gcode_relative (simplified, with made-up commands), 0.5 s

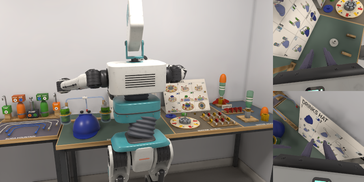R 549 -96 256, 36 21 -91, 51 -86 0, 42. L 388 25 136, 23 -44 -87, -89 -46 0, 44. Base. Camera -1192 276 693, 94 -21 -26, -22 -97 -1

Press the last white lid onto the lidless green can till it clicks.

T2 G91 G1 X-51.6 Y-97.2 Z-44.5 A-0.8 B-0.1 C-15.3 S43.7
